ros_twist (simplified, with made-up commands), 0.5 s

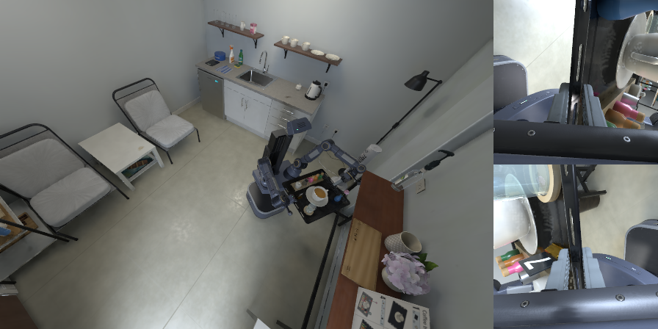R 438 -198 1058, 0 78 -62, -1 -62 -78, 16. L 438 213 1058, 1 -79 -61, 1 -61 79, 16. Base. Camera 737 -827 2167, -53 31 -79, 40 91 9

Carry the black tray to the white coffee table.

right_twist: {linear: {x: 0.000, y: 0.000, z: 0.000}, angular: {x: 0.00, y: 0.00, z: 0.00}}
right_gripper: {position: 0.010}
left_twist: {linear: {x: 0.000, y: 0.000, z: 0.000}, angular: {x: 0.00, y: 0.00, z: 0.00}}
left_gripper: {position: 0.010}
cmd_vel: {linear: {x: 0.000, y: 0.000}, angular: {z: -0.630}}
